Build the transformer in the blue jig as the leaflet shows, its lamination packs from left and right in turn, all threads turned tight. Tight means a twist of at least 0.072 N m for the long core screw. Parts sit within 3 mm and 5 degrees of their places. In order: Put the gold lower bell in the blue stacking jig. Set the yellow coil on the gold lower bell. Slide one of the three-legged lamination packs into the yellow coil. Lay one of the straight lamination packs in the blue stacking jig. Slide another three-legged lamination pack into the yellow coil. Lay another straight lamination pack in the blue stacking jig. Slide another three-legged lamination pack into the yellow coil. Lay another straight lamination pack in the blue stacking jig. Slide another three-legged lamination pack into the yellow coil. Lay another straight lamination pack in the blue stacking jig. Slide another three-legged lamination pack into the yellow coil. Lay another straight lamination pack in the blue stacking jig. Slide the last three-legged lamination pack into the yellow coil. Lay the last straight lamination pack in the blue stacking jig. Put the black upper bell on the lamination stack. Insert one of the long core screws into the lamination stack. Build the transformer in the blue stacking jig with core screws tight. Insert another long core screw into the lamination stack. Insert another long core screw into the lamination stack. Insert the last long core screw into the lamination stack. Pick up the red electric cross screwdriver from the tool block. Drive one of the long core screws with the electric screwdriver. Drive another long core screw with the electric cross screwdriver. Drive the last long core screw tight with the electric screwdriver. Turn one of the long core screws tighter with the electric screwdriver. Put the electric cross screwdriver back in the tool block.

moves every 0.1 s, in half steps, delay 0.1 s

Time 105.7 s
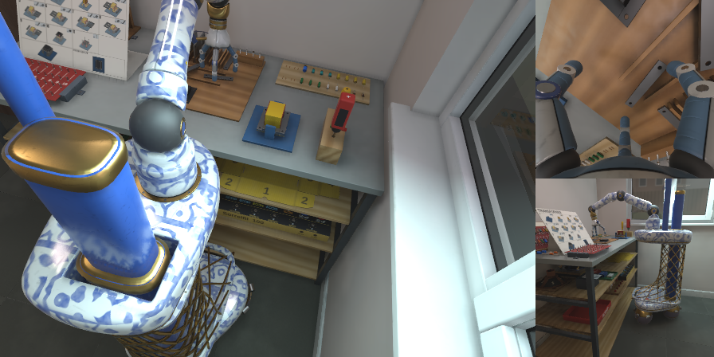C551 R467675515499598479504521598126t500429647i561536646m439536647e454585453

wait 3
R502510499
R502520499
R499528498
R499530498
R499526498
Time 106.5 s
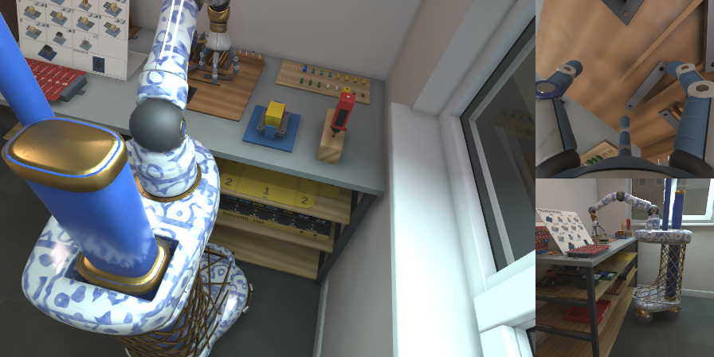C551 R467680515499598479504521598126t500429647i561536646m439536647e454587454

R502518499
hold
hold
R500500500
hold
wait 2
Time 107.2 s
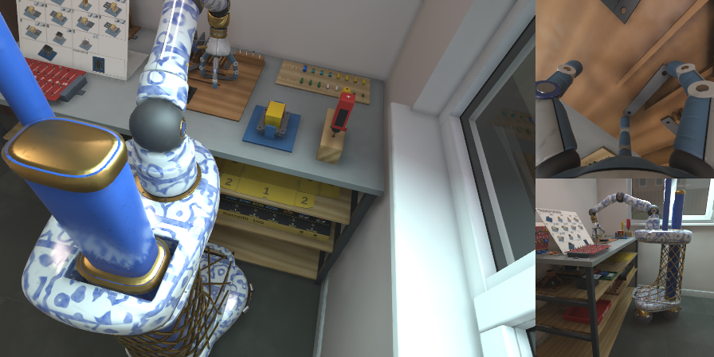C551 R467683515499598479504521598126t500429647i561536646m439536647e454588455

Ri486491502m513492502
hold
Ri487492501m511493501
Ri483493501m515493501
Ri482495501m516495501
hold
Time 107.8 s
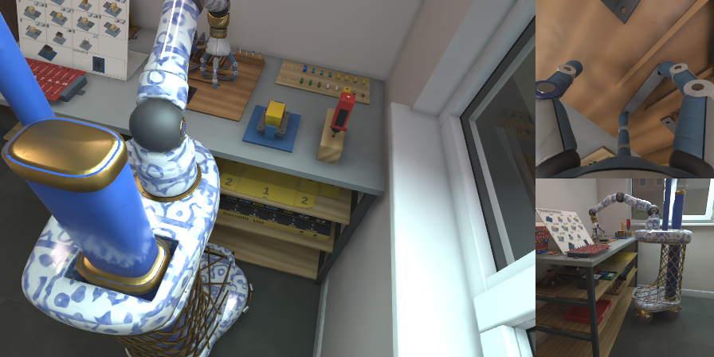C551 R467683515499598479504521598115t500429647i555528648m443529648e454588455

hold
hold
Ri483497500
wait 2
R500484500
R500472500
R504468492502506499500
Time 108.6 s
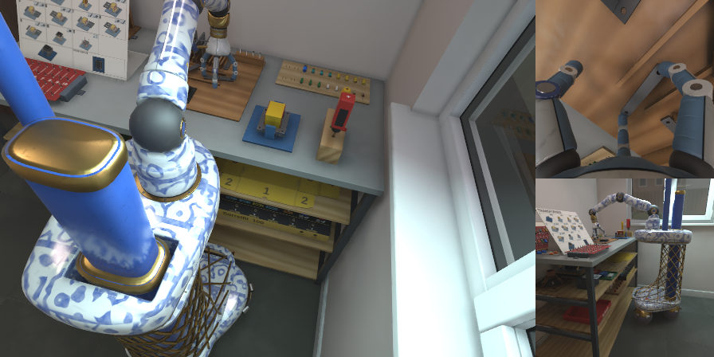C551 R467681515499598479504521598115t500429647i555527648m443529648e454587454

R509472485502514499500
R520476472502528499500
R528482460503540498500
R537484447503552498500
R543482438503562498500
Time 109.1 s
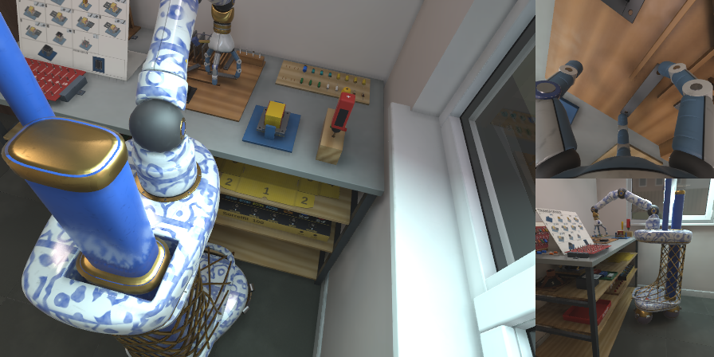C551 R471675508496598482527519595115t500429647i555527648m443529648e456575448

R546480436506566498500
R548480435505566497500
R547480433503566498500
R547480433502566499500
R549480432501566502500
